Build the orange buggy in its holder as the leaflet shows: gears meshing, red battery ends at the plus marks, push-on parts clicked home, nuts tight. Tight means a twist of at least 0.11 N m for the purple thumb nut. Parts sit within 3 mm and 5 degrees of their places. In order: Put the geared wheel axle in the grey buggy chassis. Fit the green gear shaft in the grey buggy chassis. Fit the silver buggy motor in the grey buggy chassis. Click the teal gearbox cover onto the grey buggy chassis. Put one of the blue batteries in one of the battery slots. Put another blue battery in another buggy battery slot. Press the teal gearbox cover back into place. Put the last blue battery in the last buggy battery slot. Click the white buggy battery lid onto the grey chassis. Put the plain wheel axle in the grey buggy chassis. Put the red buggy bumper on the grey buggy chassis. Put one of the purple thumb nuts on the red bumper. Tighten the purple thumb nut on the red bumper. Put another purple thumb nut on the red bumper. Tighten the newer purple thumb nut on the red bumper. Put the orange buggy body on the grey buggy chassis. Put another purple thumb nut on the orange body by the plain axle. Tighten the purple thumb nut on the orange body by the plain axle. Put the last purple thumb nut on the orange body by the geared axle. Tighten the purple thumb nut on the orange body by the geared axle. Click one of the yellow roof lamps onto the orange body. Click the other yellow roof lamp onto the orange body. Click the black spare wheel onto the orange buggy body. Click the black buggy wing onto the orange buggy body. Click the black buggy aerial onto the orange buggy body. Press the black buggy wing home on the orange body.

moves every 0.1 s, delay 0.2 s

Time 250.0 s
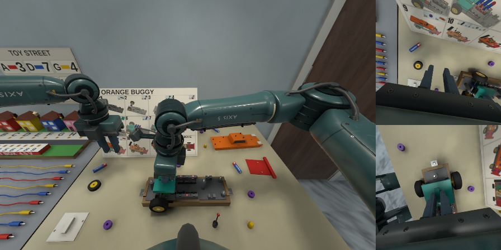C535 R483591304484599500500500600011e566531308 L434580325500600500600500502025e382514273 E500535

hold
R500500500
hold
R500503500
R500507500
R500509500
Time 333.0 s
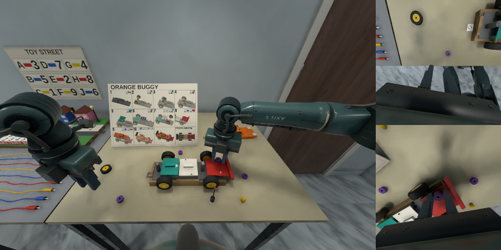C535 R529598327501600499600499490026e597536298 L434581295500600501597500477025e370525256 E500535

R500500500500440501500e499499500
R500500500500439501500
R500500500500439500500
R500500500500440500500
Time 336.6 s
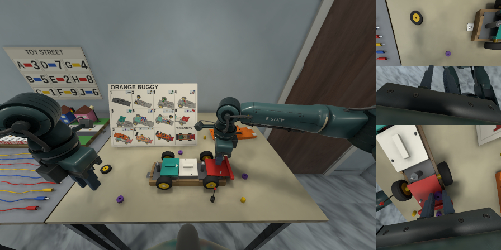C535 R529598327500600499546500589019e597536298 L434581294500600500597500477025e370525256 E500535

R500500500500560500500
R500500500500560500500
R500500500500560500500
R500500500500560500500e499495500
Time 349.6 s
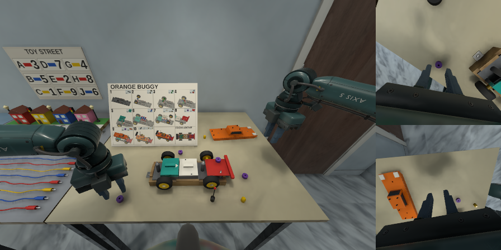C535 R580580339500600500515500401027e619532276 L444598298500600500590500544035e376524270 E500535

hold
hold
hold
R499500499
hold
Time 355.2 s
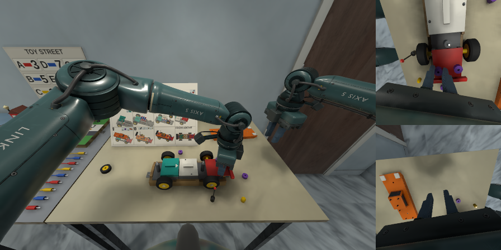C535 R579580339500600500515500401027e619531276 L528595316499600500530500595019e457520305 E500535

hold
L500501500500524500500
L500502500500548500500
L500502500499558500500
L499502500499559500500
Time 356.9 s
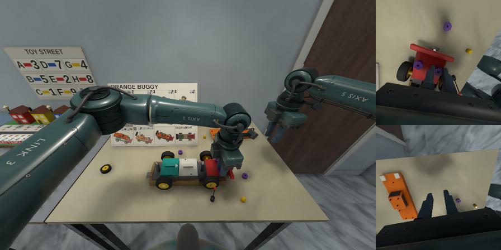C535 R579580339500600500515500401027e619531276 L528595315500600500489500401019e454532309 E500535

L498502501500560501500
L498502501500559501500
L498502501500559500500
L498502501500559500500
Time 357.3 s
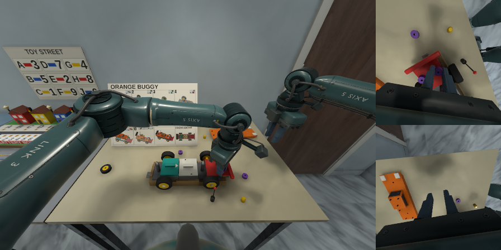C535 R579580339500600500515500401027e619531276 L528595315500600500411500454019e454534309 E500535

L498502501500560501500
L498502501500560501500
L499502501500559501500
L499502501500559501500
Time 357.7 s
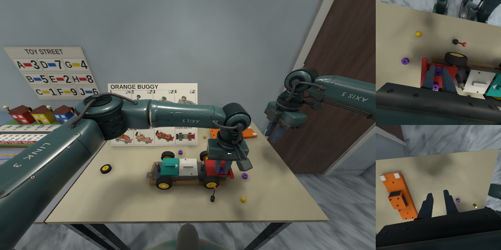C535 R579580339500600500515500401027e619531276 L528595315500600500404500528019e453536309 E500535

L499502501500559500500
L499502501500555500500
L499502501500535501500
L500502501500510501510
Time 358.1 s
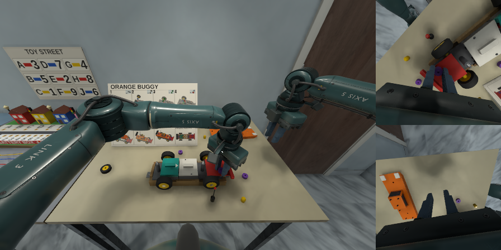C535 R579580339500600500515500401027e619531276 L528595316500600500457500590019e453537309 E500535

L500502501500478500507
L500502501500453500500e501496500
L499500500500442500500
L500499500500440500500
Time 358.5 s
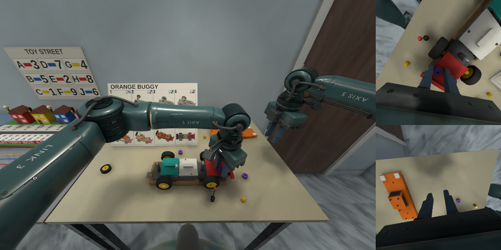C535 R579580339500600500515500401027e619531276 L528597316500600500437500578026e453538309 E500535

L500500500500439500500
L500500500501439500500
L500500499501440500500
L500499500500440500500e501493499
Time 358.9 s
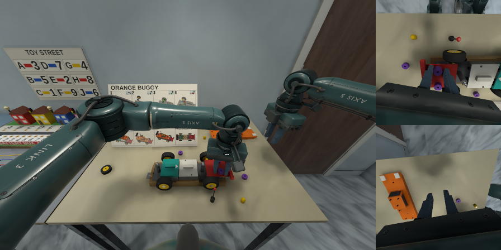C535 R579581339500600500515500401027e619531276 L528597316499600501401499489026e453537309 E500535

L500500500500440500500
L500500500500439500500
L500499500500440500500
L500500501500440500500
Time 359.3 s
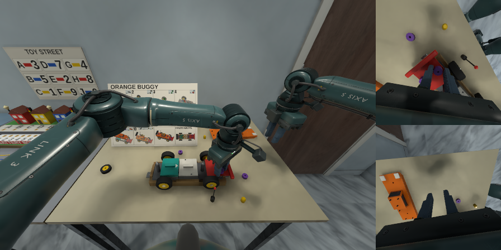C535 R579580339500600500515500401027e619531276 L528596315499600500446500416026e454533309 E500535

L500500500501439500500
L500500500501439500500
L500500500500440500500
L500500500500440500500
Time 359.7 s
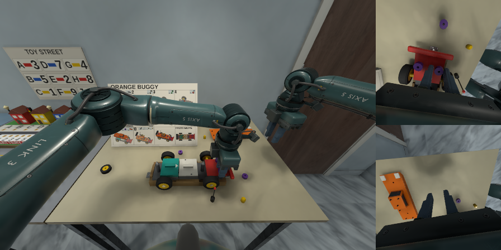C535 R579580339500600500515500401027e619531276 L528596316499600500532500405026e454531308 E500535

L500500500501440500500
L500500500501440500500e502490498
L500500500500439500500
L500500500500439500500
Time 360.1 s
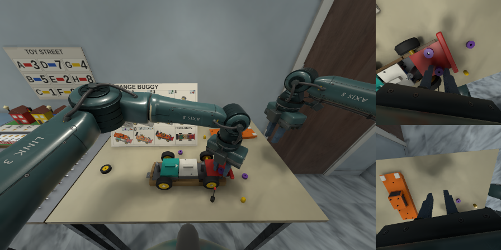C535 R579580339500600500515500401027e619531276 L528596316499600500594501465026e455529308 E500535

L500500500500439500500
L500500500501440500500
L500500500500440500500
L500500500500444500500
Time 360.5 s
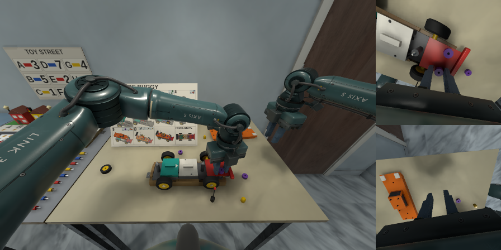C535 R579580339500600500515500401027e619531276 L528596316499600500591501542026e455525307 E500535

L500500500500464500500
hold
L500500500500498500500
hold
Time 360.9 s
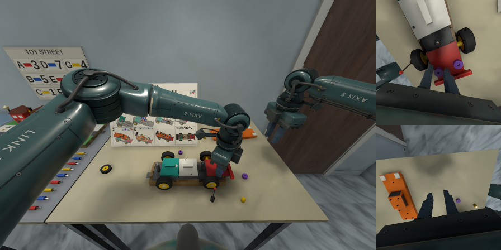C535 R579580339500600500515500401027e619531276 L528596316499600500556500583026e456523306 E500535

hold
L500500500500523500485
L500500500500546500500
L500500500500556500500
L500500500500556500500
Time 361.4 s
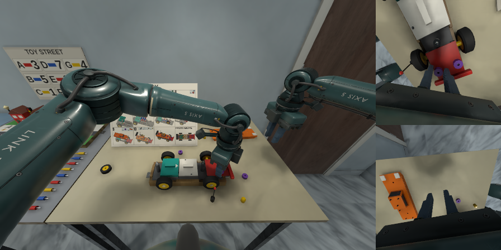C535 R579580339500600500515500401027e619531276 L528596316499600500573500568021e456524307 E500535

L500500500500556500500
L499500500499556500500
L499500500499556500500
L499500500500556500500
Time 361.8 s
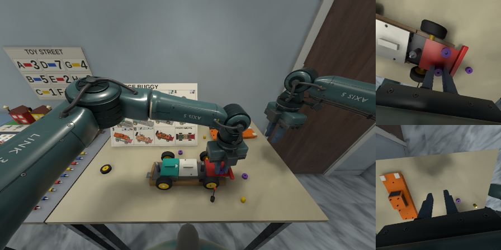C535 R579580339500600500515500401027e619531276 L528596316500600500600500492020e455528308 E500535

L499500500500556500500
L498500500500556501500
L498500501500556501500
L498500501500556501500
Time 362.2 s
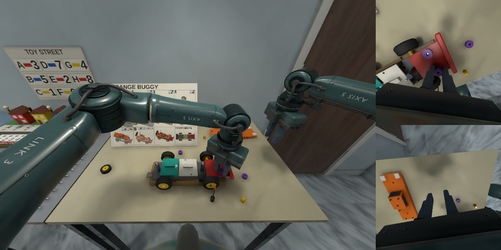C535 R579580339500600500515500401027e619531276 L528596315500600500553500415020e454531308 E500535

L498500501500556501500
L497500501500556501500
L497500501500556501500
L497500501500556501500
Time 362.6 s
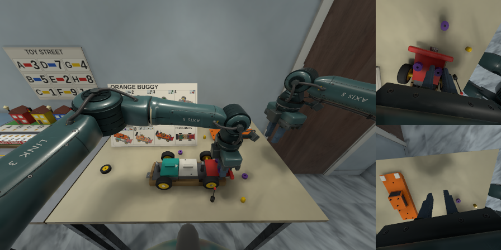C535 R579580339500600500515500401027e619531276 L528596315500600500473500404020e454533309 E500535

L497500501500555501500
L498500501500555501500
L498500501500556501500
L498500501500556501500
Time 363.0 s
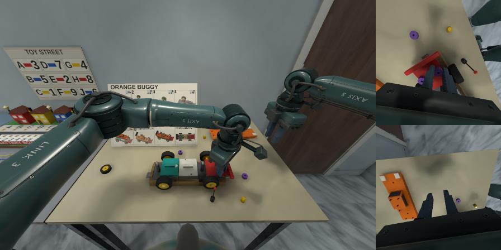C535 R579580339500600500515500401027e619531276 L528596315500600500416500445020e453535309 E500535

L498500501500556501500
L498500501500556501500
L499500501500556501500
L499500501500556501500
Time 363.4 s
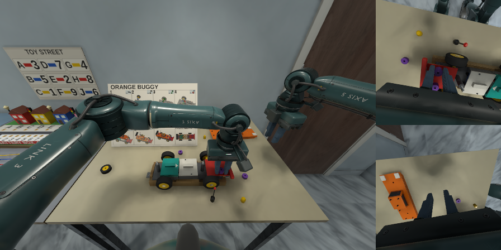C535 R579580339500600500515500401027e619531276 L528596315500600500406500535020e453537309 E500535

L499500500500556501500
L499500500500552500500
L500500500500533500500
L500500500500508500510
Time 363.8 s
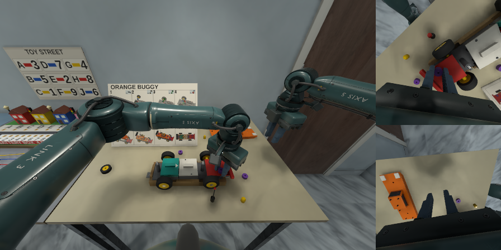C535 R579580339500600500515500401027e619531276 L528596316500600500460500592020e453538309 E500535

L500500500500477500506
L500500500500453500500
L500500500500442500500e500492499
L500500500500440500500
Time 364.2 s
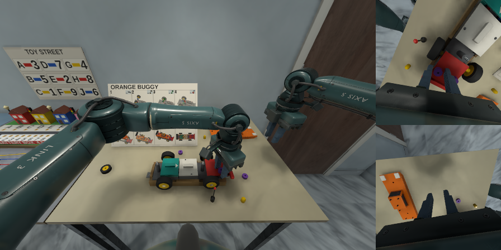C535 R579580339500600500515500401027e619531276 L528596316500600500448500586026e453538309 E500535

L500500500500439501500
L500500500500439500500
L500500500501440500500
L500500500501440500500
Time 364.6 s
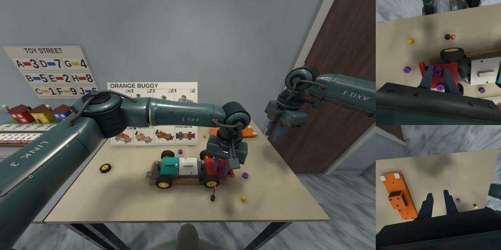C535 R579579339500600500515500401027e619530276 L528595316499600500401499513026e454534309 E500535

L501500500500439500500
L500500500500439500500
L500500500500440500500
L500500499500440500500
